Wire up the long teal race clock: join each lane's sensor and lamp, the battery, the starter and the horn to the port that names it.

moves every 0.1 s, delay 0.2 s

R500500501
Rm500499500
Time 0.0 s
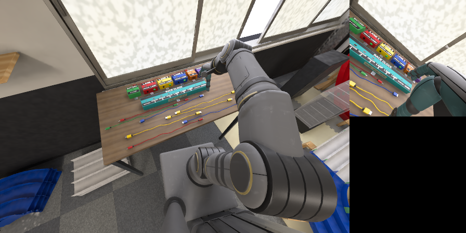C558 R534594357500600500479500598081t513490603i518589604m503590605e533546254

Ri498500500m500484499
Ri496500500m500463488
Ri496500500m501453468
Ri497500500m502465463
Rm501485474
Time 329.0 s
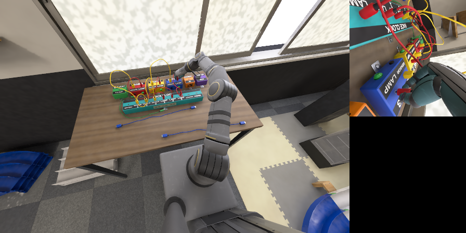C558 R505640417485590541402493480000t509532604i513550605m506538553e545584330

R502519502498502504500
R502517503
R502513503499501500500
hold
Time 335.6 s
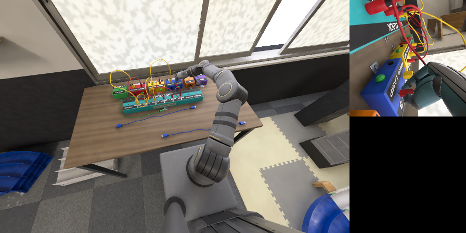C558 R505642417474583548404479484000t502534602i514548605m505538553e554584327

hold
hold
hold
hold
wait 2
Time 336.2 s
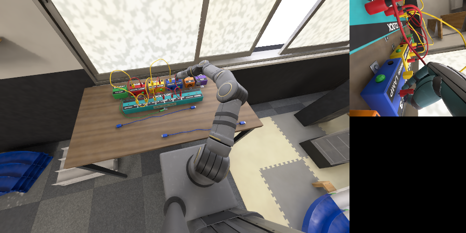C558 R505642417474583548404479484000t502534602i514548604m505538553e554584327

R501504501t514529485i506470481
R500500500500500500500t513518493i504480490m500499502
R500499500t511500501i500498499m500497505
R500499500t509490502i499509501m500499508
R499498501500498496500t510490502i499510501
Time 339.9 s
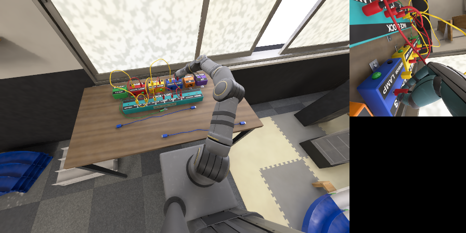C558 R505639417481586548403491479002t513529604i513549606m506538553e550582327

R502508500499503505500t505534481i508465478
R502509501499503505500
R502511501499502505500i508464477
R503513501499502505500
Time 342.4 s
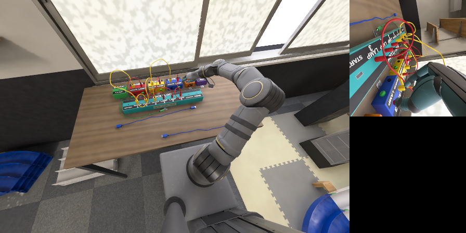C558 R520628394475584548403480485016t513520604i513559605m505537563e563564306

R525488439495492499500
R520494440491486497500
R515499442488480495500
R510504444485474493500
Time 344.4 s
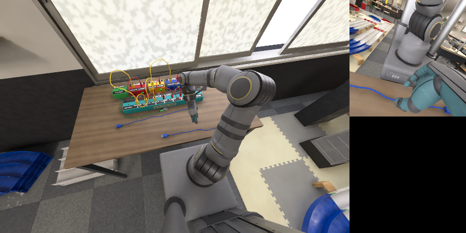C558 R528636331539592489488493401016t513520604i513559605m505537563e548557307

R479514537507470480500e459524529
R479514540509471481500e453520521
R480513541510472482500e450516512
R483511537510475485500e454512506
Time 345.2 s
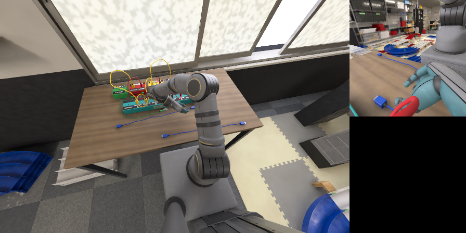C558 R517644356567564537549499413016t513520604i513559605m505537563e521571323

hold
hold
hold
hold
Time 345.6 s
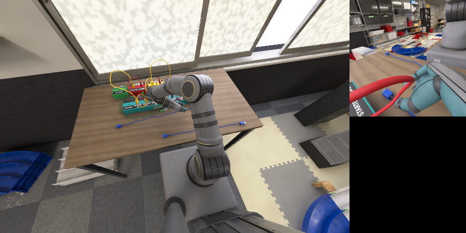C558 R516645359567561543554500416016t513520604i513559605m505537563e518572323

R510505503
R519511507
R526515509
R526515509
R524513508500499500500
R520511507
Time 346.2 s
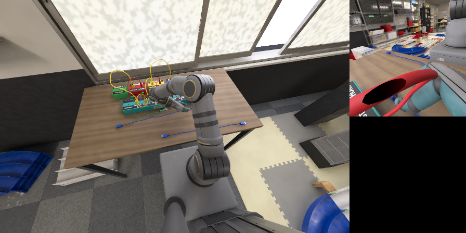C558 R520648360567561543554500416016t513520604i513559605m505537563e520572323

R512507506
R505504505
R499501505
R497501505
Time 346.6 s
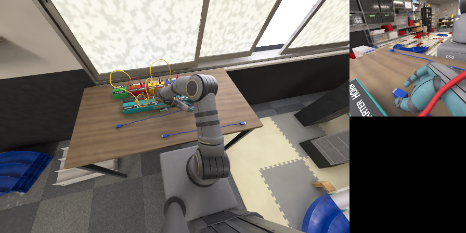C558 R527652363566561543554500416016t513520604i513559605m505537563e523573325

R499504502
R501508500
hold
R501504499
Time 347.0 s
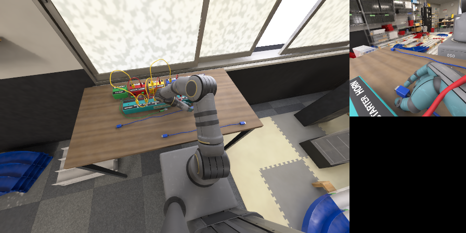C558 R527653364566561543555500416016t513520604i513559605m505537563e522574325

hold
Rt499502500i499498500
Rt499504500i500496500
hold
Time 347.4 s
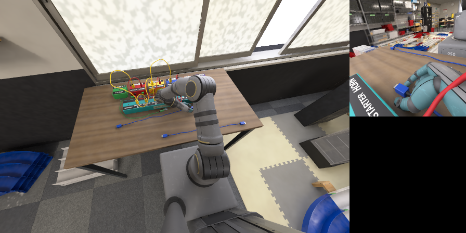C558 R527654364566561543555500416016t514520604i513559605m505537563e522575326

Rt499504500i500495500
Rt499504500i500496500
Rt499504500i500495500
Rt499505500i500495500
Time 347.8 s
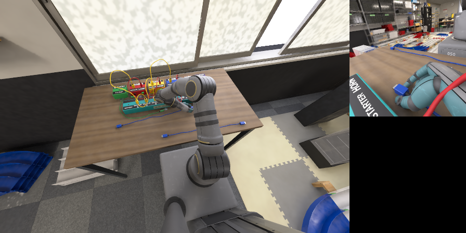C558 R527654364566561543555500416010t514523605i513555605m505537562e522575326

Rt499505500i500495500
Rt499504499i500496499
Rt500509496i501490496m500500498
Rt501515494i503484493m500500497
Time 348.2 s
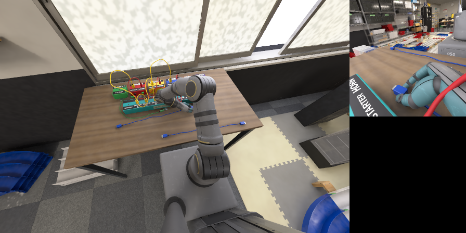C558 R527654364566561543555500416006t514526605i513553606m505537562e522575326

Rt501516494
R500498500t501513496i502488496m500500497
R501488500t500508498i500493498
R501476500t500506498i500494498m500500497
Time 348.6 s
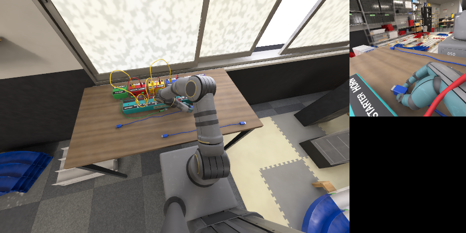C558 R527655364566561543555500416004t514527604i514551605m505537560e522575326

R501467500
R500465500m500500497
R500475500
hold
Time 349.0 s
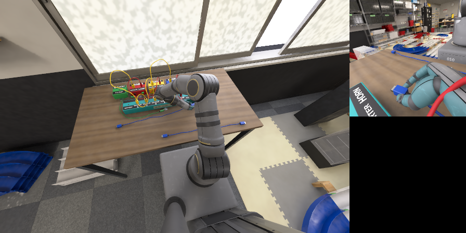C558 R527647364566561543555500416005t513527604i514551605m505537557e523571323

R501496501m500501498
hold
hold
hold
R511497490498505504500
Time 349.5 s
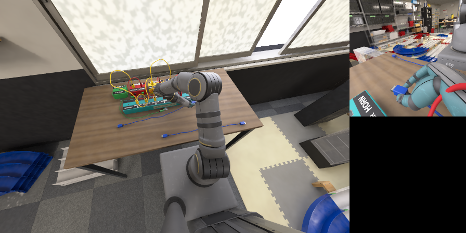C558 R527642364566561543555500416006t513527604i514551605m505538553e523568321

R522495480496512509500
R537491467494519515500
R545490460494524518500t501508498i500493498
R549489457495527521500t502509498i501491497
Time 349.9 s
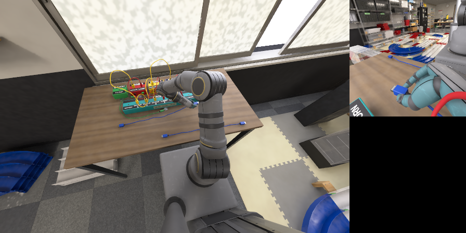C558 R531641360566566537548501412006t513527604i514551605m505538553e526566319

R549490458496528522500t502511497i501489496
R546491462497528523500t502512497i502488496
R543492466499528523500t501514496i502486495
R539492471501528523500t501515495i502485495m500500499
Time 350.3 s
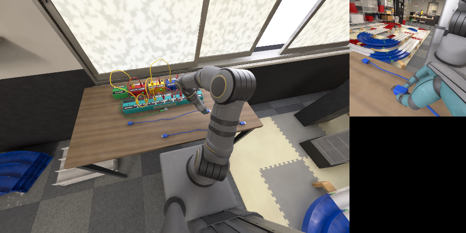C558 R547638345555582514519504402005t514527604i513551605m505538553e537555308

R534492477503528523500
R527493485505527522500t501510497i502489496
R521493492507527522500t501505499i501493498
R515493501509527521500
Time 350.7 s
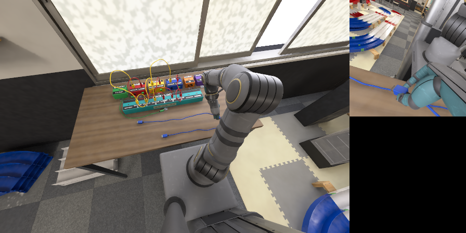C558 R559636335533594501485506401005t514528604i513551605m505538552e542550296

R509493508511527520500m500500501
R501493516512527518500t500507498
R494494523514526517500
R487494531515526516500
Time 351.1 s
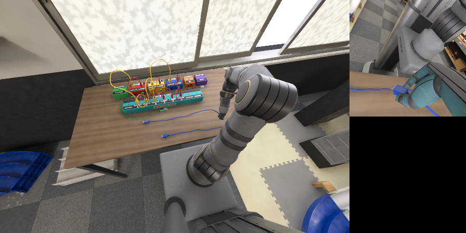C558 R563634335510599505453509412006t514526605i513551605m505538553e546549292

R482494537517526516500t501508497i501492497
R476495544518526514500t501510497i501490497
R472495549519526512500t501511497i502488496
R467495553520524510500t501513496i502487495
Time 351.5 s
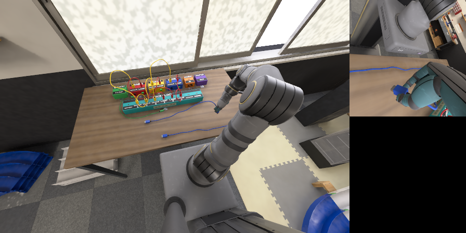C558 R558632346495597522427511433005t514527604i513551605m505538553e549550291

R465495553520523509500t502514495i503485494m500500499
R466496551518521507500t502515495
R469498547516519505500
R473502542514515503500e502502504
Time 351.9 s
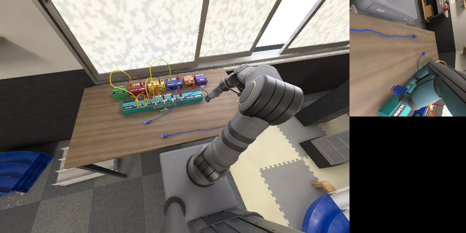C558 R547630364494589545410514459005t514527604i514551605m505538553e549549291

R477506537511511502500e505505507
R483511531508507501500
R488513526505503501500
R492514520503501500500
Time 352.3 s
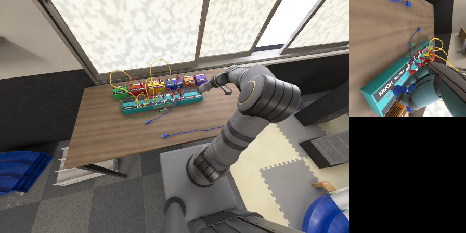C558 R539631379499581558404515478005t514527604i514551605m505538552e549550292

R495512515502500500500
R497508509t502513496i501488496
R498504505501500500500t501508498i500492498
Rt501506498i500494498
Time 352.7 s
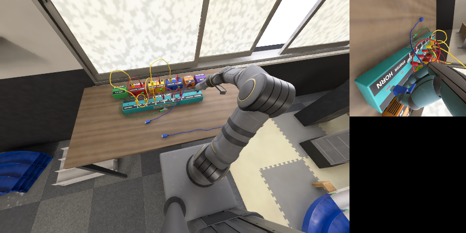C558 R536635386500579561403516480005t514527604i514551605m505538552e552553297

Rm500500501
R500500500
hold
R501502500501498502500
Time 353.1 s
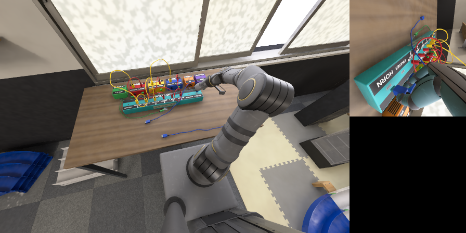C558 R536635387500579562403516480005t514527604i513551605m505538553e552554298

R501505500502496503500t501505499i501494498m500500501
R501505500502495504500
R500505500
R500504500i500495499m500499501
R500504500
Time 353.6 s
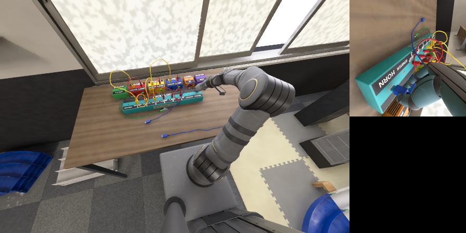C558 R536637386496578563404513477006t514527604i513551605m505538554e554555299

R500504500
R500504500m500500501
Ri501494498
Rt500504499
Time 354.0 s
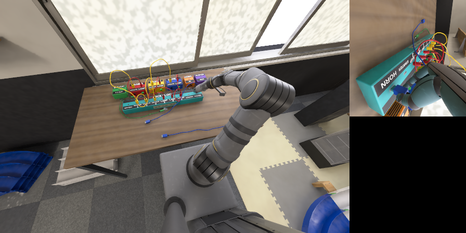C558 R536638386494577563404512476005t514527604i513552605m505537554e555556300

hold
Ri501495499
Rt501506498i501494498
Rt501505499i501495499
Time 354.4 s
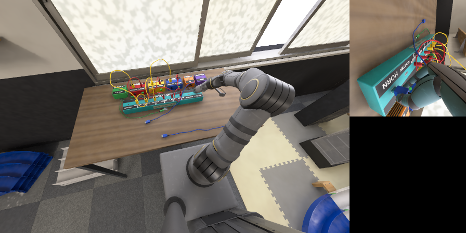C558 R536639386494577563404512476005t514527604i513551605m505537555e555556300

R500501500t501506498i501494498
R500502500t500505499i500495499
Rt501506498i501494498
R500503501t501507498i501493498m500500499
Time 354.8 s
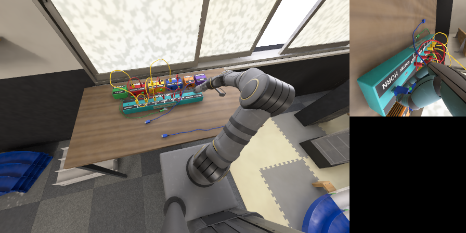C558 R536639386494577563404512476005t514527604i513551605m505537555e555556300

Rt501508498i501491497
Rt501509498i501490497m500501498
Rt502510497i502489496
Rt503511497
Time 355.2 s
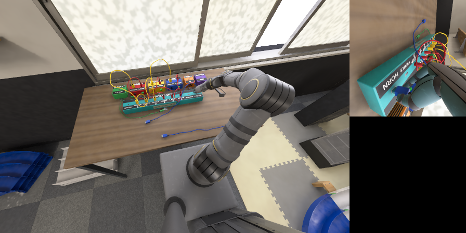C558 R536639386494577563404512476005t513527604i513551605m505537554e556556300

hold
hold
R501500501
R501498501
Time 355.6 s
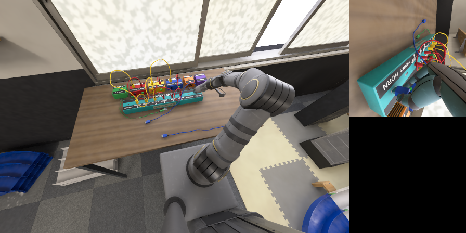C558 R536639386494577563404512476005t513527604i513551605m505538553e556556300

R502498501499502504500
R502499501498504509500
R502501501498504510500t501507498i501492498
R501503501t500504499i500496499
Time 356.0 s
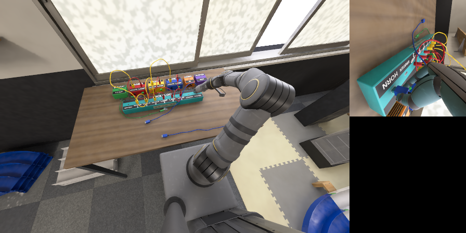C558 R536639386493578563403510477005t514527604i513551605m505538553e556556300

R500505501499501502500i500495499m500500501
R500505501t501506498i501493498
Rt502505499i501494499
Rt501505499
